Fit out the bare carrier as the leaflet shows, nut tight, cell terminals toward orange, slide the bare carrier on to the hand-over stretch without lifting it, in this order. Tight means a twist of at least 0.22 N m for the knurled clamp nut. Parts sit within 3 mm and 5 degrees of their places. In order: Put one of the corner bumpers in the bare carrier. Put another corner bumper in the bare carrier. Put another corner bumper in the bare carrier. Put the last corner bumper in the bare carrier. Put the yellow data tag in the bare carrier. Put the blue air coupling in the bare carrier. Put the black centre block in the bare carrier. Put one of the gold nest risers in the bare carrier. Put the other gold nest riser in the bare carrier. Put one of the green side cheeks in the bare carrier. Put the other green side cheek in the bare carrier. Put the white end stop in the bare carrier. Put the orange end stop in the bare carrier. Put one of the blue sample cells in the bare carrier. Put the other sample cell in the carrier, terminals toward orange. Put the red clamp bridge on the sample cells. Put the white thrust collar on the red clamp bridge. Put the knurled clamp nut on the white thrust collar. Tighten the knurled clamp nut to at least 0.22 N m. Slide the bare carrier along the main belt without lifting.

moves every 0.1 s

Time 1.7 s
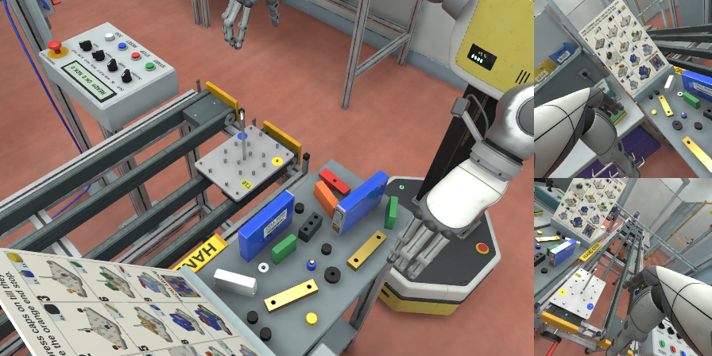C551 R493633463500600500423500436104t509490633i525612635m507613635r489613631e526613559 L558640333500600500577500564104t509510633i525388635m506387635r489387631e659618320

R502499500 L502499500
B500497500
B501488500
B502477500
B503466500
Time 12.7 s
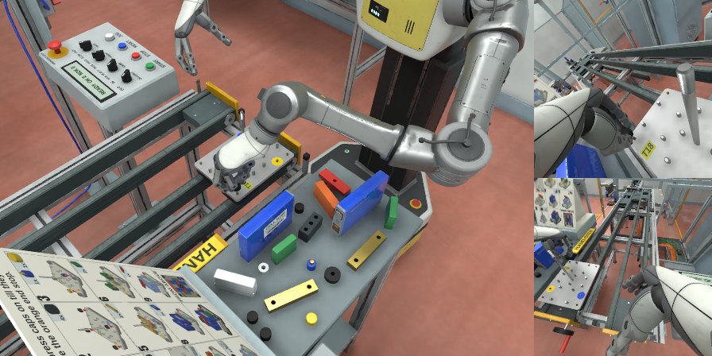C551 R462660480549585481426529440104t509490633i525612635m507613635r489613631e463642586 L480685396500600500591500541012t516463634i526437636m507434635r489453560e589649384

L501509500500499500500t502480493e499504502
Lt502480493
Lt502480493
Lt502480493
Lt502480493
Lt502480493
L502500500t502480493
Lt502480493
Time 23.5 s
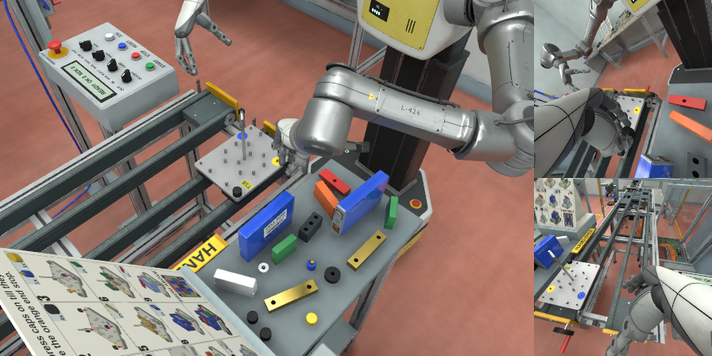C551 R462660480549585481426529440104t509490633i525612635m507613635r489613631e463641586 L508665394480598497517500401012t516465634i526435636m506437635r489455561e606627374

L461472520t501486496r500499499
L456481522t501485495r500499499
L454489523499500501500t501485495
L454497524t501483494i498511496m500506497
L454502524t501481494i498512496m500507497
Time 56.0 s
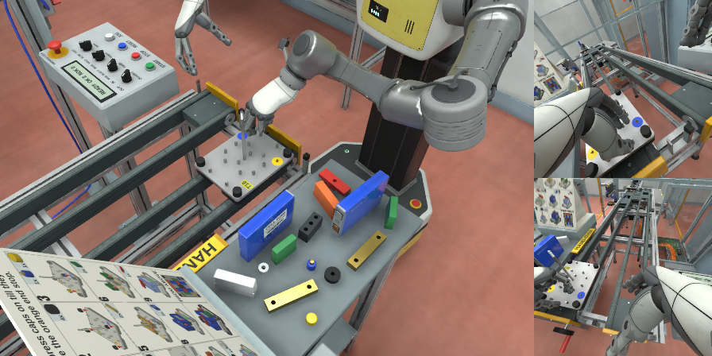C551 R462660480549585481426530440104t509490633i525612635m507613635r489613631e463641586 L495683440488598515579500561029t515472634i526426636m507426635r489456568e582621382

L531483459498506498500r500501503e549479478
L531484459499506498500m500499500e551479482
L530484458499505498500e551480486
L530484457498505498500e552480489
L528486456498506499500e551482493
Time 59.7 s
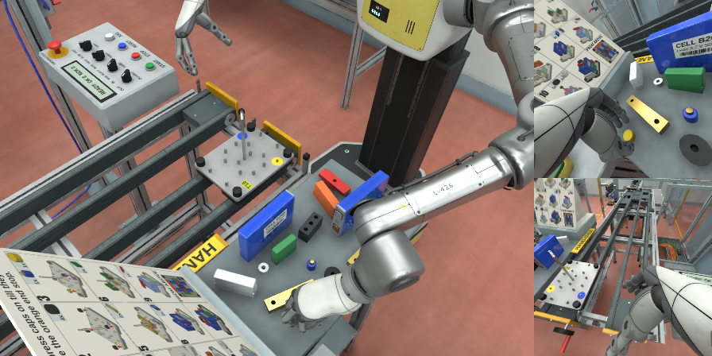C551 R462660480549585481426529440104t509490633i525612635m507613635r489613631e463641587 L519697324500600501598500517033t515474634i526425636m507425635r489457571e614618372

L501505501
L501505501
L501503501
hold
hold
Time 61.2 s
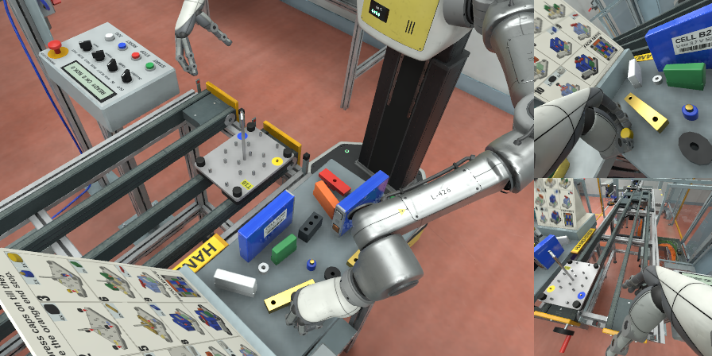C551 R462660480549585481426529440104t509490633i525612635m507613635r489613631e463641587 L519699324500600501598500517016t515469634i526438636m507436635r489457571e614620372

Lt502483496i499503499m499505498r500499497
Lt502481495i499503498m499508497r500500497
Lt501484496i499506498r500500497
L501495503t501486496i498507497m500509496r500500497
Re499500497 L500489505500501500500t501487496r500500497e498492500
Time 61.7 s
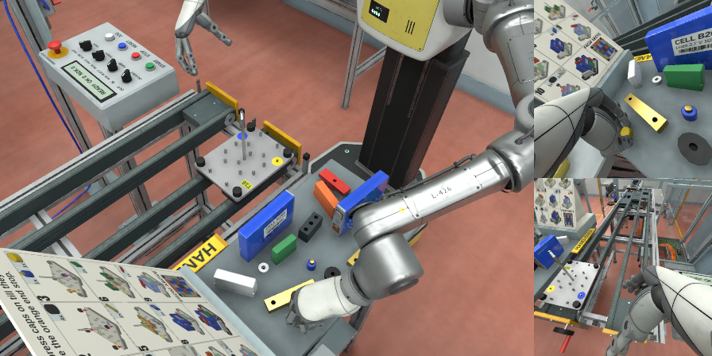C551 R462660480549585481426530440104t509490633i525612635m507613635r489613631e463641587 L519698324500600501599500517013t516465634i525436635m506436635r489456567e614619372

L499482512500502500500t501487496r500500497
L498478523500504500500t501486496i499507498r500499497
L496477534500505500500t501485495r500499497
L494475541500506500500t501483495i499508498m500510496r500499497
L494474545500507500500t501481493i498509497m499511495
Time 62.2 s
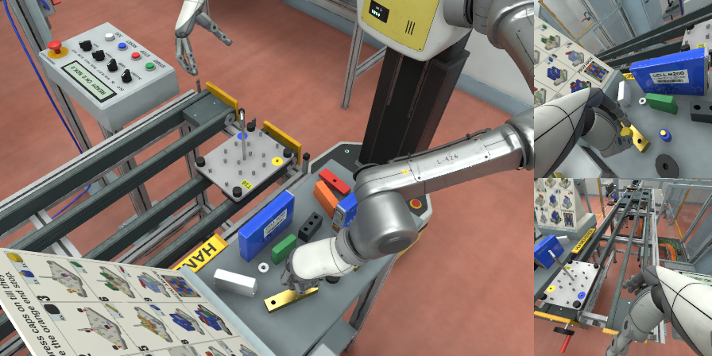C551 R462660480549585481426530440104t509490633i525612635m507613635r489613631e463641587 L517686340500600500600500509013t516465634i526436635m507436635r489455562e619610372

L494474545500507500500t501480493i498510497r500499498e505480502
L494475545501507500500t501480493
L493475546501507500500t501480493m500511495r500498499
L494476546501507500500t501480493
L493478547501507500500t501480493i498510496
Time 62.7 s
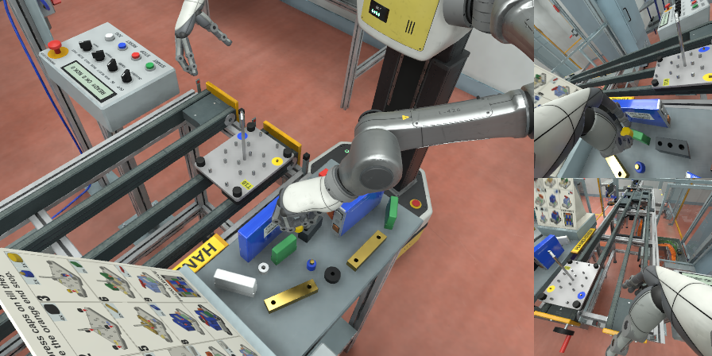C551 R462660480549585481426530440104t509490633i525612635m507613635r489613631e463641587 L513673364500600500600500496012t516465634i526437636m507436635r489453560e623600373

L493482548500508500500t501480493e493490502
L493486550500508500500t501480493e490491502
Re500505497 L493492551501508500500t501480493e488493502
L493496551501508500500t500480494
L493499551501508500500t500480494
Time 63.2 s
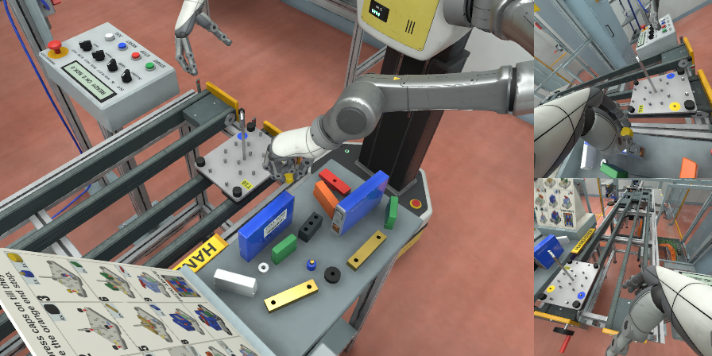C551 R462660480549585481426529440104t509490633i525612635m507613635r489613631e463642586 L509668391500600500598500481012t516465634i525437635m507437635r489453560e619595374

L493500551500508500500t500480493
L493506551500508500500t500480493i499509497
L493513548501508500500t500480493
L495522541501507500500t500483494i499507497m500510495e476515501
L496529531501505501500t499485495i498506498m500509496e480520500
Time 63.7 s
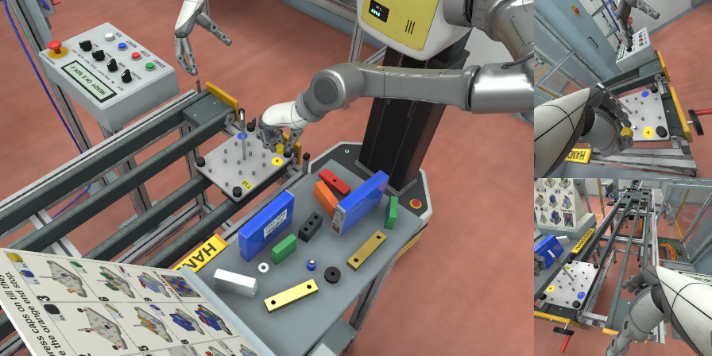C551 R462660480549585481426529440104t509490633i525612635m507613635r489613631e463642586 L505676415500600499595499468012t516465634i526437635m507437635r489453560e609599375

L498530522501503501500t499486496m500508497
L500525515500502500500t499485495m499509496
L501519508t499484495i499507498
L501513503t499484495
L501508501t499484495
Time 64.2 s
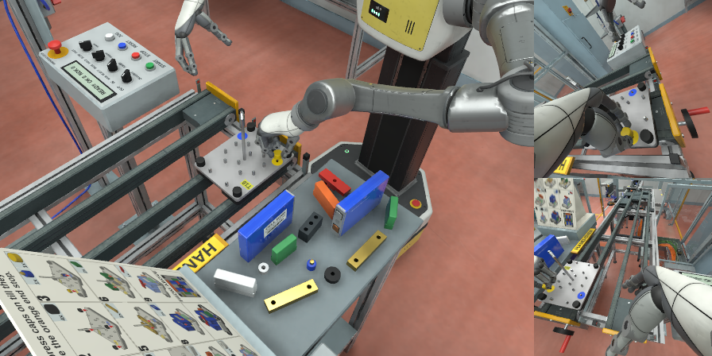C551 R462660480549585481426529440104t509490633i525612635m507613635r489613631e463642586 L505687421501600500594499466012t516465634i526437635m507437635r489453560e604609374

Lt499484495
Lt499486496i499506498
Lt499486496m500508496
Lt499486496
Lt499486496
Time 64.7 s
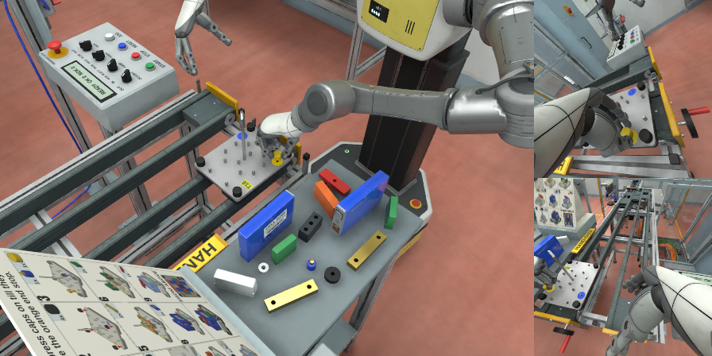C551 R462660480549585481426529440104t509490633i525612635m507613635r489613631e463642586 L505687421500600500594500466013t516466634i526437635m507437635r489453560e604610374

Lt499486496
L502500499t499486496
Lt499486496
Lt499486496
Lt499486496
Lt499486496
Lt499486496
L500500501t499486496
L500501501t499486496
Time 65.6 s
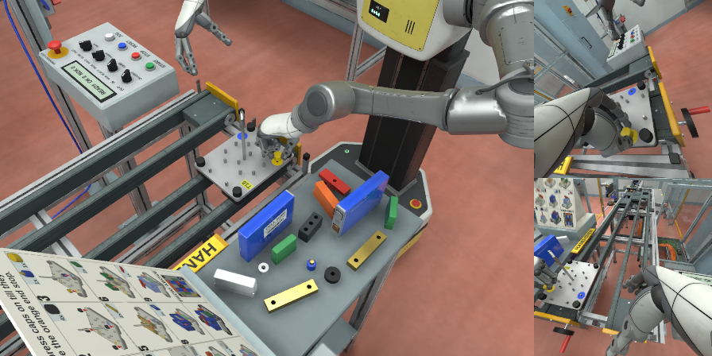C551 R462660480549585481426529440104t509490633i525612635m507613635r489613631e463642586 L504688421500600500594500466013t516466634i526437635m507437635r489453560e604610374

L500503501t499486496
L501505500t499486496
L502505500t499486496
L502505500t499486496
L501505501t499486496
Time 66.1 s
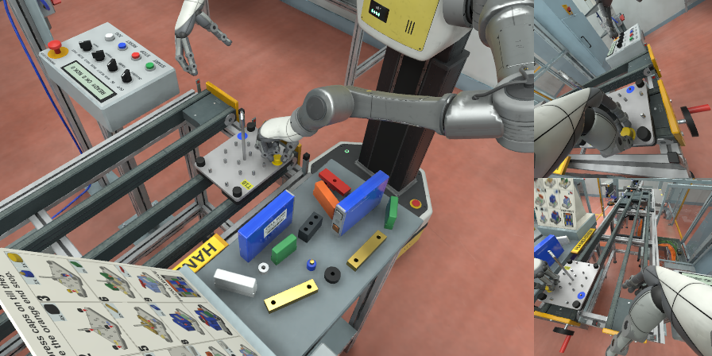C551 R462660480549585481426529440104t509490633i525612635m507613635r489613631e463642586 L504691421500600500594500466013t516466634i526437635m507437635r489453560e603612374

L501505501t499486496
L501505500t499485496
L501507500t499483495i498506498m499509497
L501508500t500481493i498507497m499509496
L501508500t500479493m499510496
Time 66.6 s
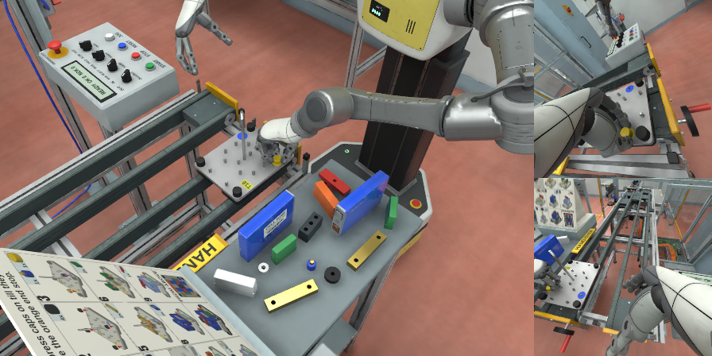C551 R462660480549585481426529440104t509490633i525612635m507613635r489613631e463642586 L504692421500600499594500466012t516466634i525438635m507437635r489453560e603614374

Lt500479493
Lt502478493i498508497
Lt502478493
L502507500t502483495i499506498m500507497
L502503500t500494498i500502499m500502499
L502499500500500500500t500501500i501500500m500499500
L502499500i500499500
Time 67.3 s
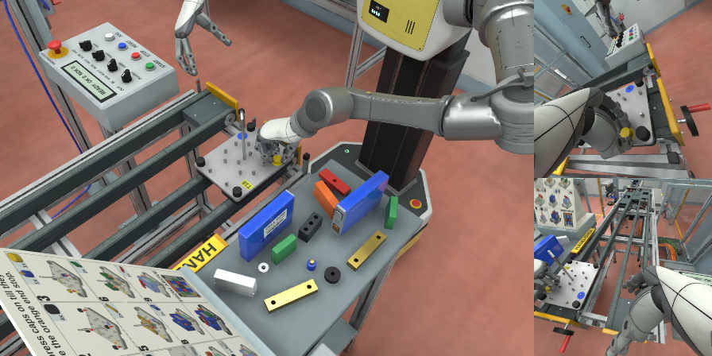C551 R462660480549585481426530440104t509490633i525612635m507613635r489613631e463642586 L504691421500600499594499466015t516468634i526437635m506436635r489453560e603613374

Lt500501500
Lt500501500i499499500m500499500
L502498500t500503500i500497500m500497500
L502492499t499506500i500491500m500491500r500501503
L503486496500499501500t500501500i500494500m500494500r500502505
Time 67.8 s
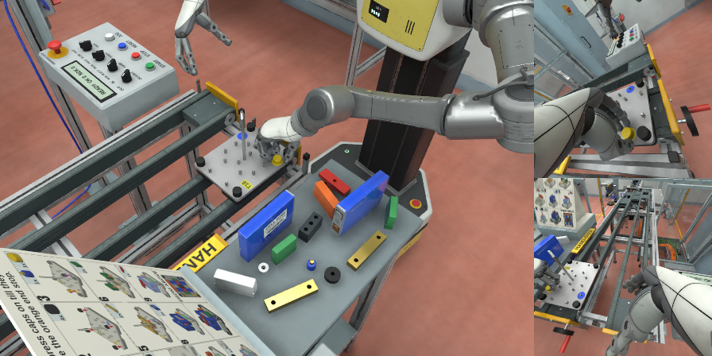C551 R462660480549585481426530440104t509490633i525612635m507613635r489613631e463642586 L505690420500600499594500466026t515472634i526431635m506430635r489454562e604612374

L505480488500496501500t500502500i500494500m500494500r500501505
L507476479500493500500t500501500r500501505
L509472469500490500500t500501500i500497500r500501505e519477499
L510471464500488500500i500498501m500499501r500502505
L511470463500487500500
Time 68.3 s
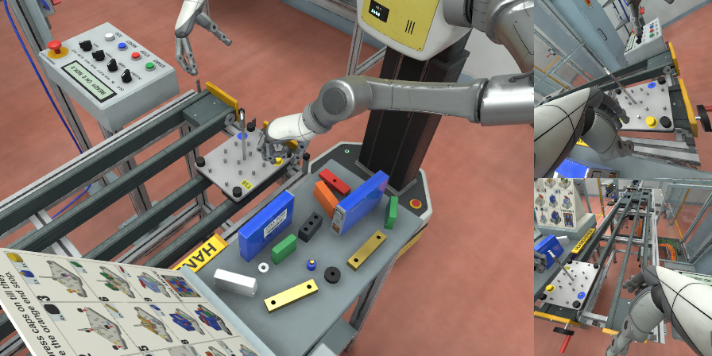C551 R462660480549585481426529440104t509490633i525612635m507613635r489613631e463642586 L508676406499600500598501482031t515473634i526426635m506426635r489456570e613603373

L511471463500487500500
L511474460500487499500
L511479458500487499500
L512490457500486500500e515494501
L512503457500485500500e511500500
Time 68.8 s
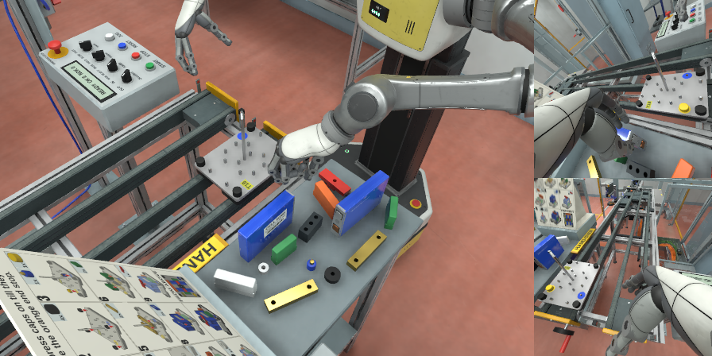C551 R462660480549585481426529440104t509490633i525612635m507613635r489613631e463642586 L514666383500600500600500507031t515473634i526425636m506426636r489457571e625596374

L512515458499486500500
L512523460499487500500
L511526461500487500500
L511527463500487500500
L510526466499488500500
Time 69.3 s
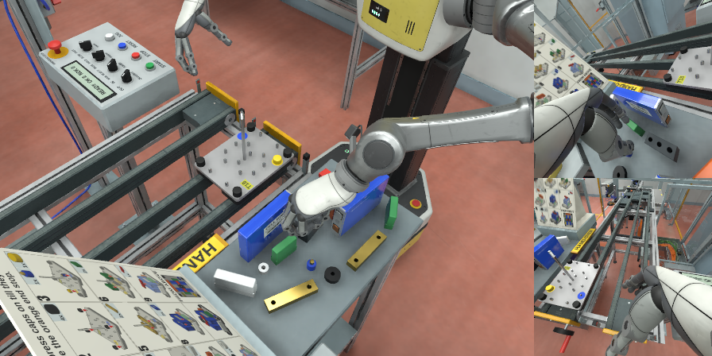C551 R462660480549585481426529440104t509490633i525612635m507613635r489613631e463642586 L519679362500600501595499532031t515473634i526426636m506426636r489457571e629603372

L509524470499490501500
L506520478499492501500
L505516485499494500500
L503512492
L501509498
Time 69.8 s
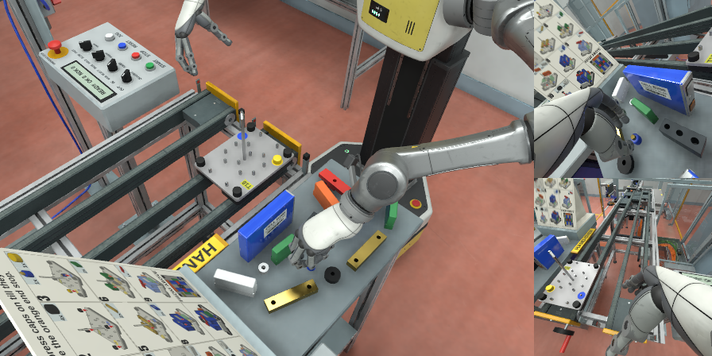C551 R462660480549585481426529440104t509490633i525612635m507613635r489613631e463642586 L521689352500600500591500542031t515473634i526426636m506426636r489457571e629610371

L501505501
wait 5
L500499501
hold
hold
hold
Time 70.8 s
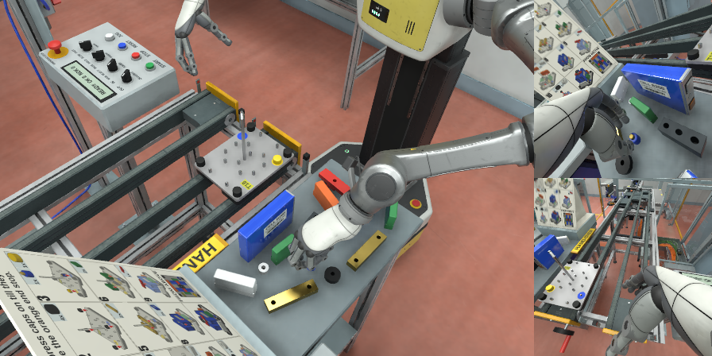C551 R462660480549585481426529440104t509490633i525612635m507613635r489613631e463642586 L521690352500600500591500542031t515473634i526426636m506426636r489457571e629611371

L501506501
L500512501500499500500
L500515501e493509499
L501515501e496509499
L501511501e496507500
